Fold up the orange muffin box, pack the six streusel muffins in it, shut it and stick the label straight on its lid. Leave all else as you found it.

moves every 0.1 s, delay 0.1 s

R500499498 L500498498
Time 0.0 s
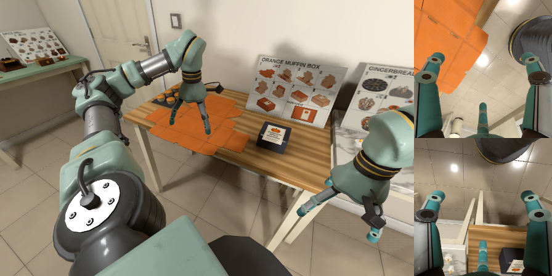C540 R578597305500600500440500580142t500418647i571541647m429541647e611549243 L489585383500600500560500420142t500582647i571459647m429459647e427548357 E553540

B500502501
B501507504
B503515507
R498499501 L498500501 B504523511
B505530515
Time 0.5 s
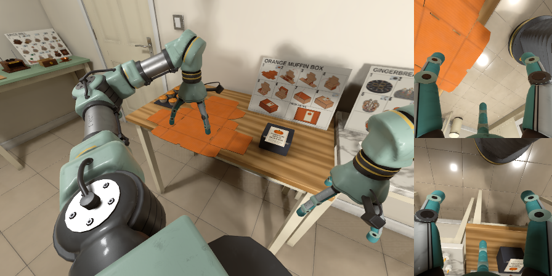C540 R578597305500600500440500580142t500418647i571541647m429541647e610549244 L488584383500600500560500420142t500582647i571459647m429459647e427548358 E553540

B506537518
B507543521
B508549524
B508554527
B509558529
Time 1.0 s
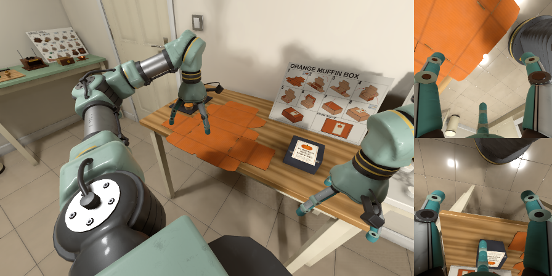C540 R578598305500600500440500580142t500418647i571541647m429541647e610549244 L488585383500600500560500420142t500582647i571459647m429459647e427548357 E553540

B509562531
B509565532
B509567533
B510567533
B510567533
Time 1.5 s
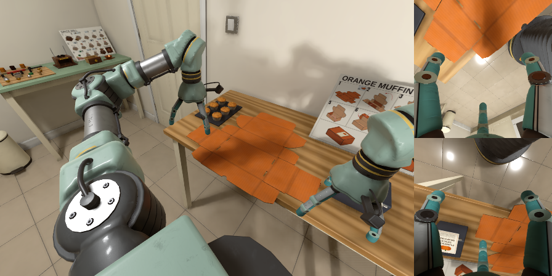C540 R578597305500600500440500580142t500418647i571541647m429541647e610549243 L489585383500600500560500420142t500582647i571459647m429459647e427548357 E553540

B510566533
B510564532
B509561531
B508557528
B508553526
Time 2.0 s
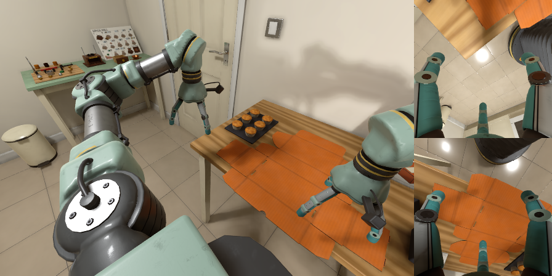C540 R578598304500600500440500580142t500418647i571541647m429541647e611549242 L489585382500600500560500420142t500582647i571459647m429459647e427548356 E553540

B508548524
B507542521
B506535517
B504528514
B503521511
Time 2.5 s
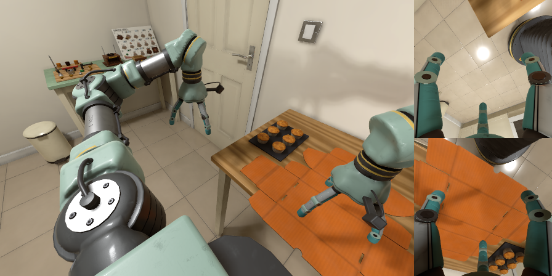C540 R578597304500600500440500580142t500418647i571541647m429541647e612549240 L489585382500600499560500420142t500582647i571459647m429459647e429548355 E553540

R500498497 B502513507
hold
hold
hold
hold
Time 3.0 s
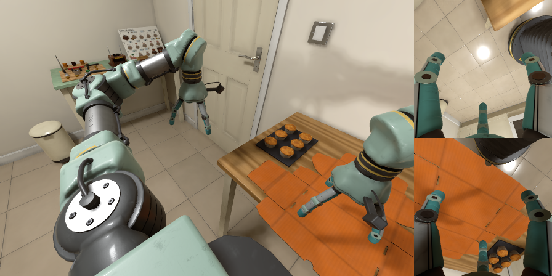C540 R578597304500600500440500580142t500418647i571541647m429541647e611549242 L489585382500600500560500420142t500582647i571459647m429459647e428548357 E553540

hold
hold
hold
hold
hold
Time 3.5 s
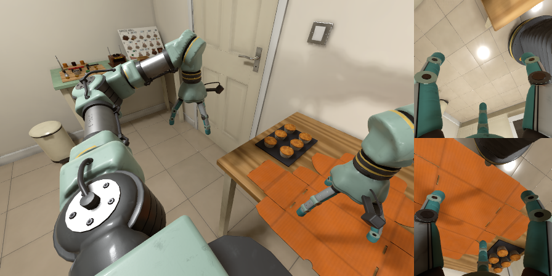C540 R578597304500600500440500580142t500418647i571541647m429541647e611549243 L489585382500600500560500420142t500582647i571459647m429459647e427548357 E553540

E492501
E468503
L499499499 E434507
E401510
E382513
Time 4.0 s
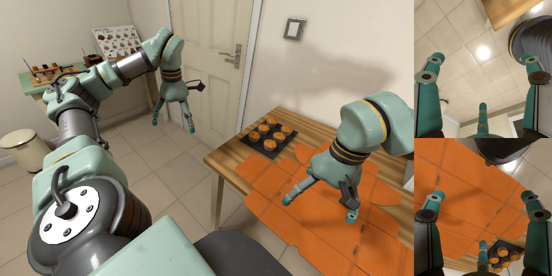C541 R562597319500600500425500566142t500418647i571541647m429541647e606548265 L458585377500600500575500434142t500582647i571459647m429459647e403548340 E541541

E382513
E402510
E437506
hold
hold
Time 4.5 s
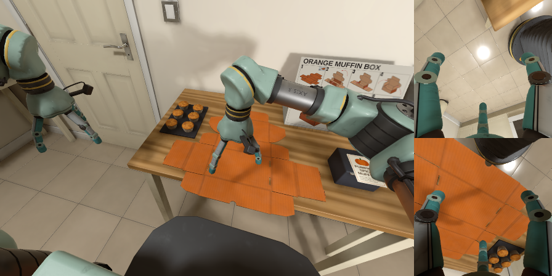C544 R516596338500600500403500526142t500418647i571541647m429541647e580547310 L397584344500600500597500474142t500582647i571459647m429459647e365547285 E515544

hold
hold
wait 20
R509500503500496500500t500504500i497498500m503498500 L511500503500490500500t500496500i496502500m504502500
R519501509500491500500t500512500i490494500m510494500 L522502508500479500500t500488500i489506500m511506500
R535503518500483500500i490494500m510494500 L536504514500466500500t500488500i490506500m510506500
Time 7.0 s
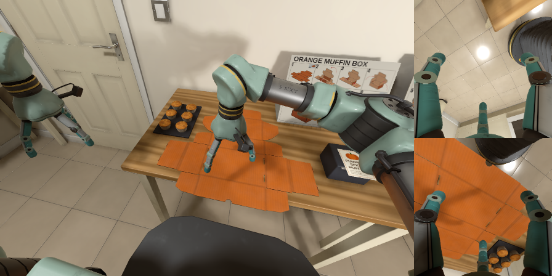C544 R516596339500600500402500521137t500423647i566538647m434538647e580547311 L398584344500600500599500483137t500577647i566462647m434462647e366547285 E514544

R547505525500477500500t500510499i491495499m509495499 L545506519500456500500t500490500i491506500m509506500
R557508530500472501500t500506500i491495500m509495500 L551508521500450500500t500494500i491506500m509506500
R561512532501470500500t500505500i490495500m510495500 L554508522500447500500t500495500i490506500m510505500
R556522531501471500500t500505500i491495500m509495500 L554509522500446500500t500495500i490505500m510505500
R546531527501475500500t500506500i496498500m504498500 L554508522501446500500t500494500i490505500m510505500
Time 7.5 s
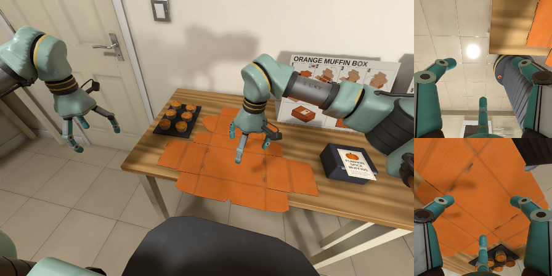C544 R536600350500600500401500487106t500436647i551530647m449530647e591546306 L416587352500600499589500545105t500564647i551471647m449470647e373548300 E514544

R529537519500482500500t500508500i497498500m503498500 L554509522501446500500t500493500i490505500m510506500
R515535511t500499500i496497500m504497500 L554509522501446500500t500492500i490506500m510506500
R505525505t500509500i482489498m518489498 L555509522500446500500t500491500i490506496m510506496
R501513501t500503500i499500500m501500500 L555508522500446500500t500491499i490506491m510506491e541509540
Rt500508500i495497500m505497500 L555508522500446500500t500491499i489506487m511506487e543504538
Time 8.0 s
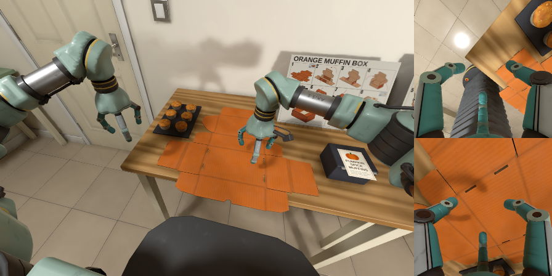C544 R543612356500600499404500471081t500445647i539523646m461523646e593552305 L437591361500600500538500593072t500551647i535480643m465480643e387552316 E514544

R500500499501500500500t500499500i509505501m491505501 L555508522500445500500t500490497i490506490m510506490e544503535
Ri506503500m494503500 L556508523499445499500t500488492i496502494m504502494e547503534
L556508524498446498500t500488490i497502498m503502498e549504532
L558509525496446496500t500488489i498502499m502502499
R501499498 L558509525495446495500t500491496i496502498m504502498
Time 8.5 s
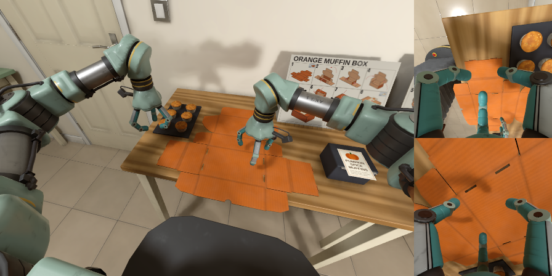C544 R543613356500600500404500471094t500445647i547527647m453527647e593552305 L456595369501600498474502596048t500535638i526485633m474485633e400553326 E514544

L560510525494446494500t500494501i488507494m512507494e554516524
R501499498 L559511525494447494500t500504502i499500500m501500500e554515521
L557512524494447494500t500501498e553519517
L553516521495447494500t500500496e547520513
L545524517496446494500t500497497e537527507
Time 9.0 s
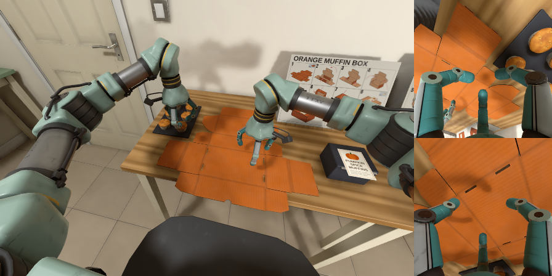C544 R543613356500600500404500471094t500445647i548527647m452527647e593552305 L481600380513599494414514549040t500530634i523487632m477487632e424560336 E514544

L535532513497447495500t500496497i493504496m507504496e525529502
L523537508498452497500t500500499i501500501m499500501e515531498
L513537504499459498500t500500501i502499501m498499501e507529496
L506527501500472499500t500500501
hold
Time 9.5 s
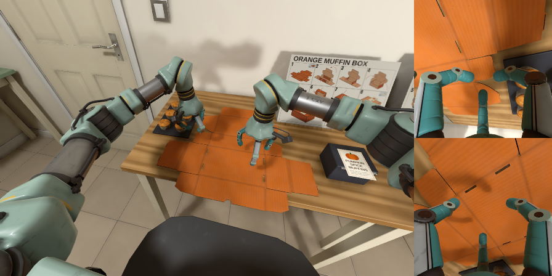C544 R543613356500600500404500471094t500445647i548527647m452527647e593552305 L490612384518598501402518494038t500528632i523487632m477487632e429569336 E514544

hold
hold
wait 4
R500498498 L500498498
L501497497
hold
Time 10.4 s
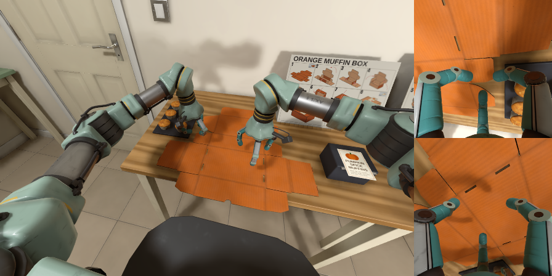C544 R543613355500600500404500471094t500445647i548527647m452527647e593552305 L490615384519598503403519485040t500528633i524486632m476486632e429572336 E514544

R501498498
hold
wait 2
R499506499 L499507499
R499514499 L499516499
R498520499 L498522499
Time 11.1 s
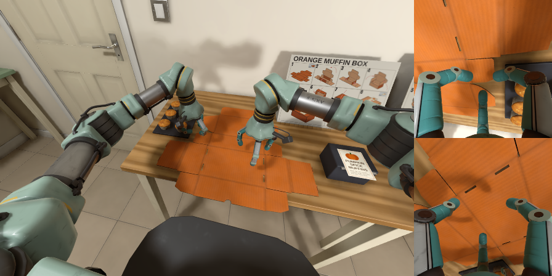C544 R543613355500600500404500471094t500445647i548527647m452527647e593552305 L491615384519598503403519485040t500528633i524486632m476486632e429572336 E514544

R499522499 L498521499
R499520499 L499513500
R500519499 L500507499
R500516499
R501514499
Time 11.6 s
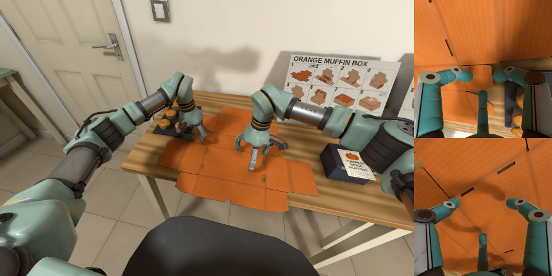C544 R542622355500600500404500471095t500445647i548527647m452527647e592558305 L490622384519598503403519485040t500528633i524486632m476486632e429576334 E514544

R500512499
R501512499
R501512498
hold
R501512498i499501501
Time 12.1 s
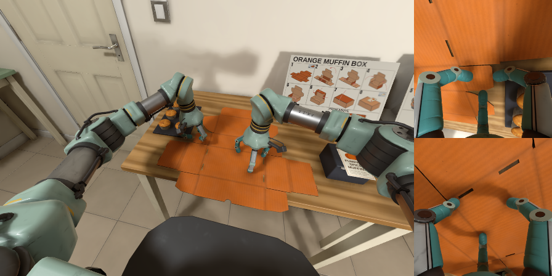C544 R542624357499600500404499471095t500444647i549527646m452527646e592560306 L490622385519598503403519485040t500528633i524486632m476486632e429576335 E514544

Rm499501501
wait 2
Ri498501502
hold
Rm498501501 L500499501
hold
Ri498502502
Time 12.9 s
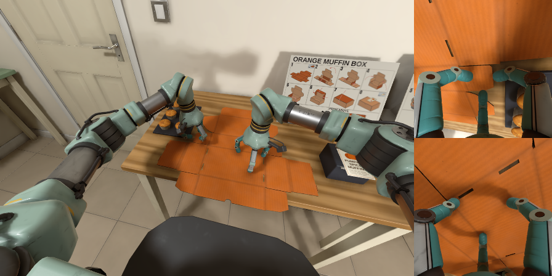C544 R542624357499600500404499471095t500444647i549527646m453527646e592560306 L490622385519598503403519485040t500528633i524486632m476486632e429576335 E514544

Rm498502501
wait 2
Ri498502502 L500501500
R501514498 L500503500
Ri497502501 L500508500
Rm497502500 L500511500
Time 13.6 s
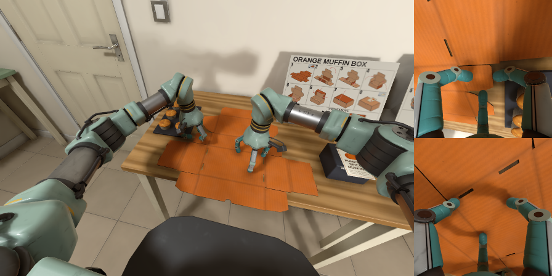C544 R542624357499600500404499471095t500445647i549527647m453528647e592560306 L490623385519598503403519485040t500528633i524486632m476486632e429577335 E514544

L500512499
L501510499
L504506499
Rm497502501 L507502499
L509500498
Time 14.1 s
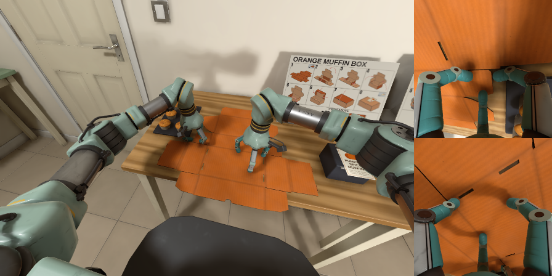C544 R542624357499600500404499471095t500445647i549528646m452528646e592560306 L491627385519598503403519485040t500528633i524486632m476486632e430579335 E514544

L508499498
L507497498e503493503
L506495498
Rm496502501
hold
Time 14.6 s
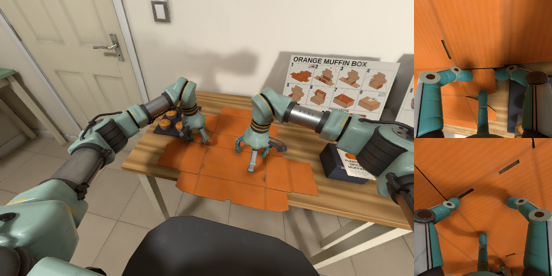C544 R543624357499600500404499471095t500445647i549527646m452527646e592560306 L492626385518598503403519485042t500531634i524486632m476486632e431577336 E514544

Ri496503502 Lt500495498
Lt500494498
Lt500493497
Rm496503501
Ri496503501 L504498498t500492497
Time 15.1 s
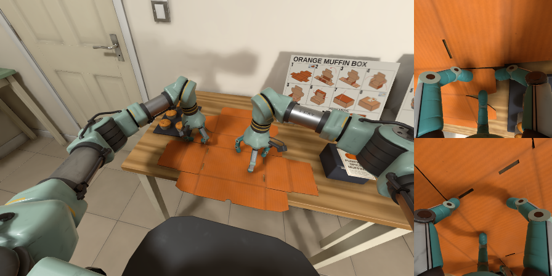C544 R543623357499600500404499471095t500445647i549527647m452527647e592559306 L492626385518598503403519485042t500531634i524486632m476486632e431576336 E514544

L505495497t500492497
L506491497t500491496
Rm495503500 L508487497
L509485496t500491496
L512482495500503499500t500490496
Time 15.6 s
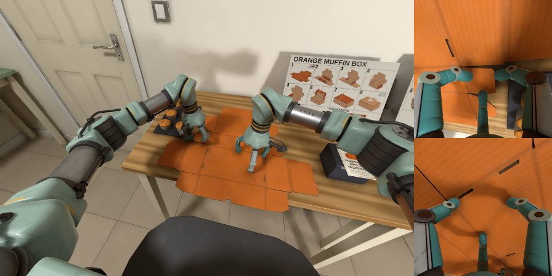C544 R543623357499600500404499471095t500444647i549527647m452527647e592560306 L493622385518598503403519485041t500530633i524486632m476486632e431575336 E514544

L515480494500506499500
Ri495503501 L520478492499510499500t500490496
L525478490499514500500
L531480489499516500500
Rm495504501 L535484489500518500500t500494500
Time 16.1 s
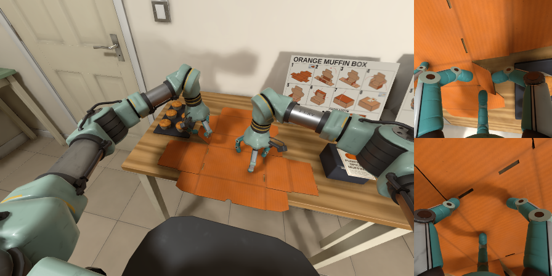C544 R543624357499600500404499471095t500444647i548528646m452527646e592560307 L498614383519598501402519498036t500522628i524486632m476486632e435569339 E514544

Ri495503501 L538491492500518498500t500498502
L538498494499517495500t500501503
L540505498498515490500t500504505
Rt500499500 L539510501497512486500t500506506
L536515503497508483500t500508506
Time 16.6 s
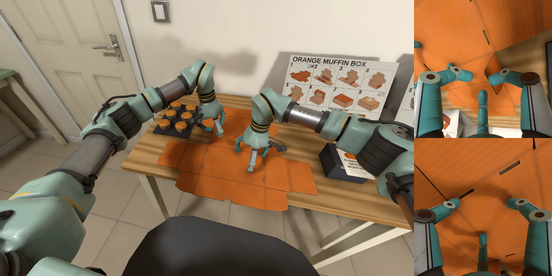C544 R542624357499600500404499471095t500445647i548529646m452528647e591560306 L512612381526597495405526518036t500523632i524486632m476486632e444568340 E514544

L533516503497505482500t500506503
L526519503497502484500t500505501
Rt500498500m495503500 L519518502497501486500
Ri495501502 L506505503
L493490504
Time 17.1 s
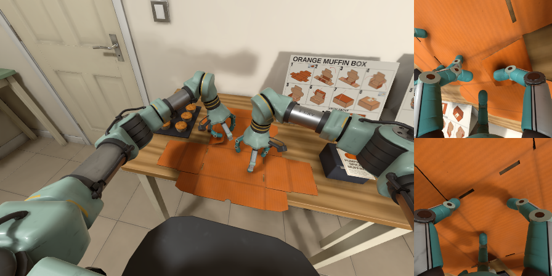C544 R542624357499600500404499471095t500445646i548529646m452528647e592560306 L522618381543590489413544521041t500529634i524486632m476486632e448575338 E514544

L483481505500500499500t500500499
L479481505501500501500
L478484505501500502500
Rt500498500 L478486504501500503500t500499499
L474486499501500506500t500499500
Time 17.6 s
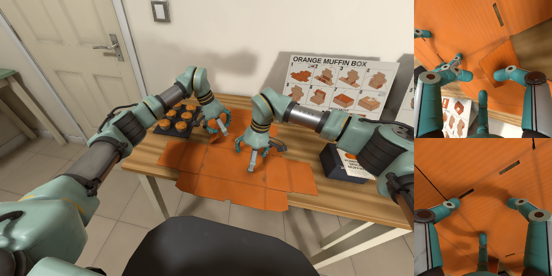C544 R542624357499600500404499471095t500445646i548528647m452528646e592559306 L516612383544589490413545521041t500529633i524486632m476486632e443572339 E514544

L470487491501500508500
L463491476502500510500
Rt500498501 L457496461502500510500
Ri495501502 L454502449502500510500
L454506442502500510500
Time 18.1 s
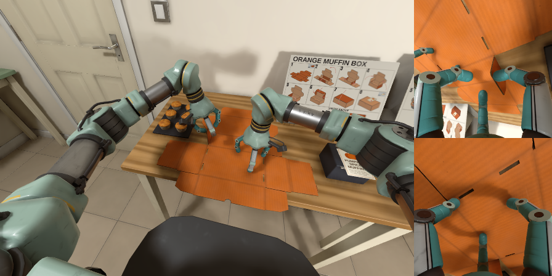C544 R542623357499600500404499471095t500445647i548528647m452528646e591559306 L501609374533594493408534522040t500528633i524486632m476486632e428570337 E514544

Rt500497500 L457509438501500509500e448512480
Ri495501501 L460511436501500508500e453512479
L464514434501500507500e458514478
Rt500498500 L467516434500500507500e463514478
L472518438500500506500e468513479
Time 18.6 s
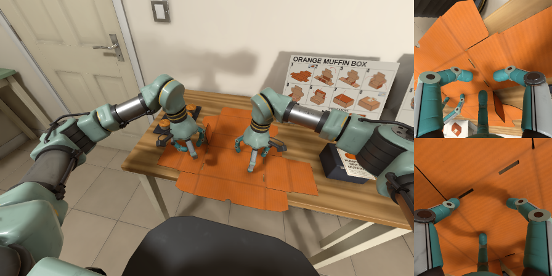C544 R542623357499600500404499471095t500444647i548528647m452527646e592559306 L485614350523597496405523522040t500528633i524486632m476486632e409575329 E514544

L476520445500500505500
L483522459
L489522472
L495517485
Ri496501501
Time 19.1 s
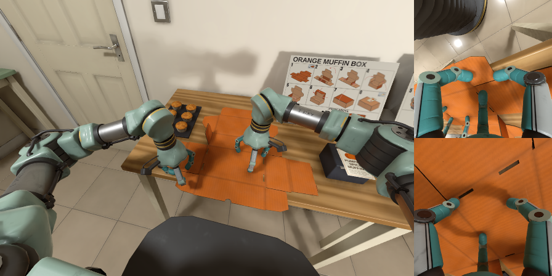C544 R542624357499600500404499471095t500444647i548528647m452527646e592560307 L478622334519598496404519522040t500528633i524486632m476486632e401580322 E514544

hold
Rm495504501
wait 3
Rt500499500i495502501 L500500500
L500504500
L500509500
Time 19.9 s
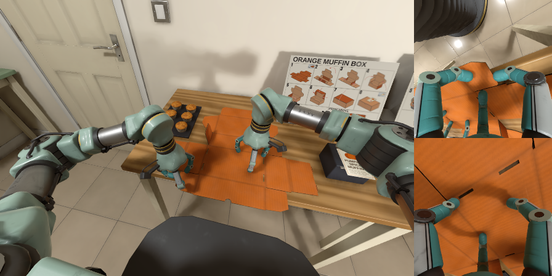C544 R542624357499600500404499471095t500444647i548528646m452528647e592560307 L478623334519598496404519522040t500528633i524486632m476486632e401581322 E514544

L500511500
Rm495504500 L501510500
L504506500
L508503499
L510500498
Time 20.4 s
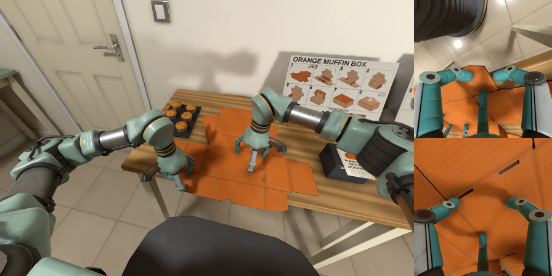C544 R542624357499600500404499471095t500444646i548528646m452528647e592560306 L478626334519598496404519522040t500528633i524486632m476486632e401583321 E514544

L510499498
L507496498
Ri495501502 L505494499
L504491499t500497499
L504489499t500496498
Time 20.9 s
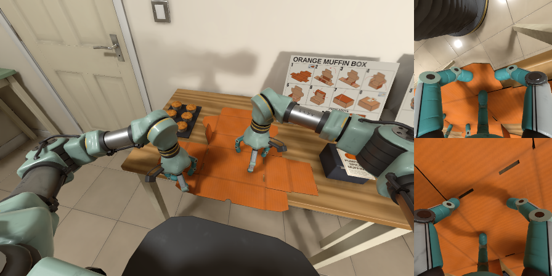C544 R543624357499600500404499471095t500444646i548528646m452528646e592560306 L481626333518598496404519522042t500531634i524486632m476486632e404583323 E514544

L505486498t500495498
L507484498t500494497
Rt500499501 L509482498t500493497
L512480497t500492497
Ri495502502 L517478496
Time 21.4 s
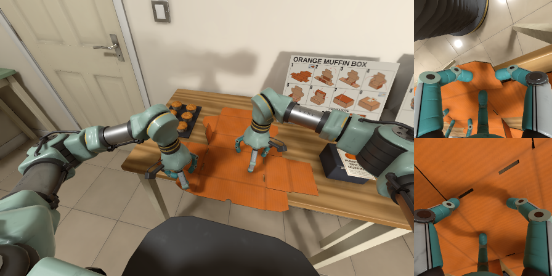C544 R543624357499600500404499471095t500444647i548527647m452528646e592560306 L482621333518598496404519522043t500532634i524486632m476486632e405581324 E514544

L522477495t500491496
L528478493t500490496
Ri495503501m495505501 L533482492
L536490491499501498500t500494500
L537498491498501495500t500498502
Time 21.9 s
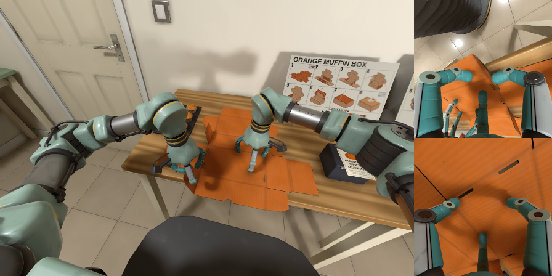C544 R543624357499600500404499471095t500445647i548528647m452528647e592559307 L491612331518598496404519522036t500522628i524486632m476486632e415576331 E514544

R500514498t500499499i495502501 L537504491497500490500t500501503
Rt500502499i495498500m502499500 L537509491497500486500t500504505
Rt500506500i490494500m509494500 L534514492496500483500t500507506
Rt500511500i485491499m515491499 L530516493496500482500t500506504
Rt500509500i488493500m512493500 L524519494496500484500t500505503
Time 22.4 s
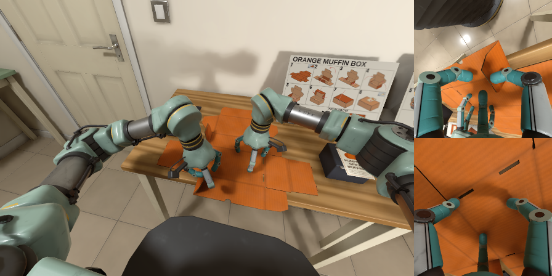C544 R542624357499600500404499471095t500444646i549527646m452528646e591560307 L504614328532594492408533522037t500524632i524486632m476486632e421587330 E514544

Rt500506500i491496500m508496500 L518518496497500487500t500504502
Rt500503500i495498501m502499500 L505505499498500491500t500503501
Rt500501500i497500501m500500501 L493490502
Rt500499500i498500501m499501501 L483481504500500499500
Ri499500501 L480481504500500501500t500501499
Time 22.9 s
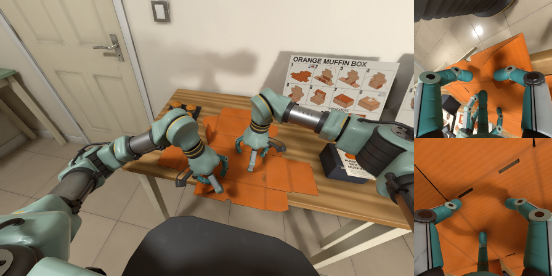C544 R542624357499600500404499471087t500448646i546526645m456525646e591560307 L509617327545589489414546521041t500529634i524486632m476486632e420594325 E514544

Ri499501501m498501501 L479484504501500503500
Rt500498501 L480487505500500504500t500500499
Ri500501502m497502501 L479491507500501510500
L480494508498502516500t500499499
Ri500501501 L480497509498502522500t500498499
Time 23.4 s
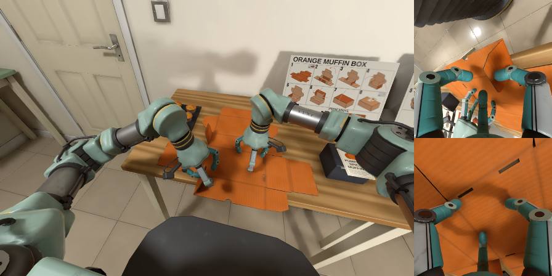C544 R542624357499600500404500471087t500448646i546525645m456525646e592560307 L500611329540591489411541521041t500530633i524486632m476486632e414586327 E514544

L480500508497502524500
L483505504496502525500t500499500
Ri501502501 L485511499495502525500
Rt500497500 L489514495494502522500
L492515493495501519500
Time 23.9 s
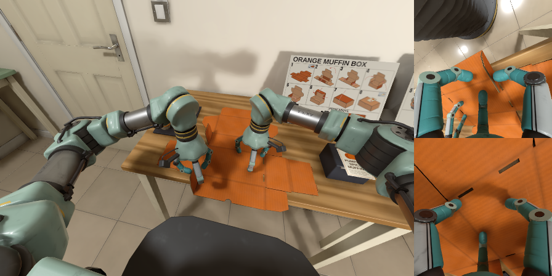C544 R542624357500600501404500471087t500448647i547526645m456525646e591560307 L493613331513598485404516522040t500528632i524486632m476486632e419575333 E514544

L495511494496501513500
L498506496
hold
L500500499500500501500
hold
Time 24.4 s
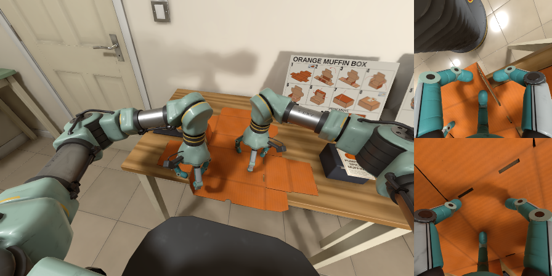C544 R542624357499600501404499471088t500448646i547526645m456525646e591560306 L490617329495598480403500523040t500528632i524486632m476486632e424572335 E514544

hold
Lt500495500i496502500m504502500
hold
Li496503500m504502500
Lt500497500i496503500m504503500
Lt500497500i496503500m504503500
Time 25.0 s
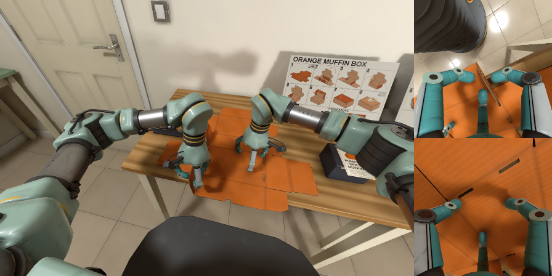C544 R542624357499600501404499471088t500448646i547526645m456525646e591560306 L490617329495598480403500523032t500523632i521488632m479488632e424572335 E514544

Lt500497500i496502500m504503500
Lt500497500i496502500m504502500
Lt500497500i496502500m504502500
Lt500496500i496502500m504502500
Lt500496500i496502500m504502500
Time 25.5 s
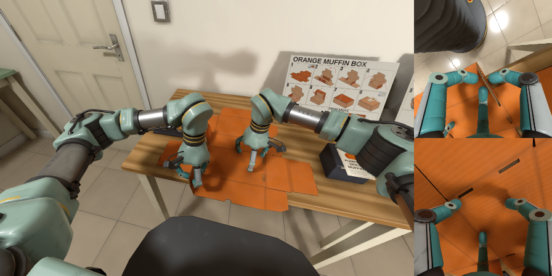C544 R542624357499600501404499471088t500448646i547526645m456525646e591560306 L490617329495598480403500523019t500519633i514492633m485492633e424572335 E514544

Lt500496500i496502500m504502500
Lt500496500i496503500m504502500
Lt500495500i496503500m504503500
Lt500495500i496503500m504503500
Lt500501500i499500500m505503500
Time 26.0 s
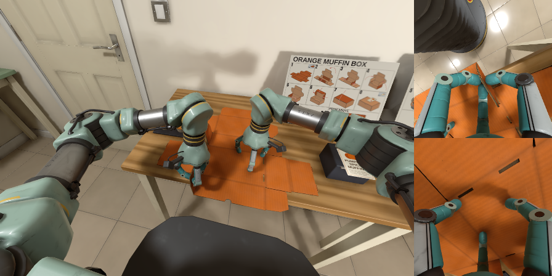C544 R542624357499600501404499471088t500448646i547526645m456525646e591560306 L490617329495598480403500523007t500513633i509495633m491495633e424572335 E514544

L501500500t500501499m505503499
Lt500497498i497502498m502502498
Lt500493496i493504495m505504494
Lt500490494i489506492m509506491
Lt500490494i490507491
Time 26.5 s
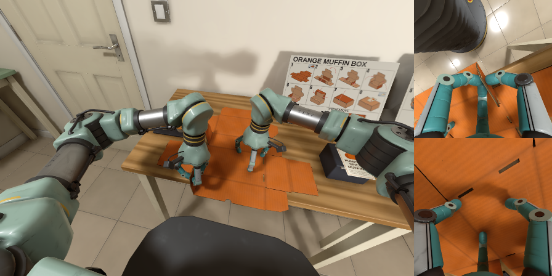C544 R542624357499600501404499471088t500448646i546526645m456525646e591560306 L490617329495598480403500523003t500512633i507495632m494495633e424572335 E514544

L501499500i491507492
L503499499t500492495m509507492
L504499499
hold
hold
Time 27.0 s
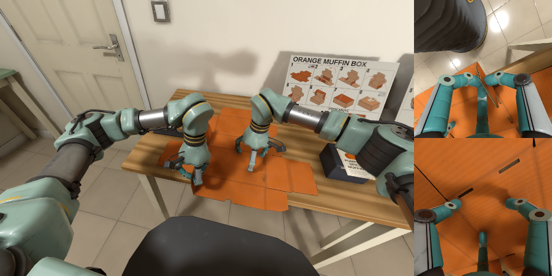C544 R542624357499600500404499471088t500448646i546526645m456525646e591560306 L490617328495598480403500523002t500511632i506495632m494495632e425572336 E514544

hold
hold
L501496504
L502492509
L504489516
L506488522
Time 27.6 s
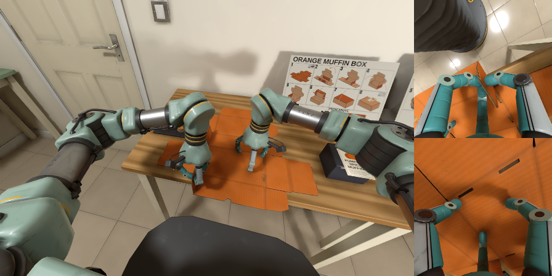C544 R542624357499600501404499471088t500448646i546526645m456525646e591560306 L491616329495598480403500523001t500511632i506495632m494495632e425572336 E514544

L507489527
L508490530
L508494532
L509499533
L509505533
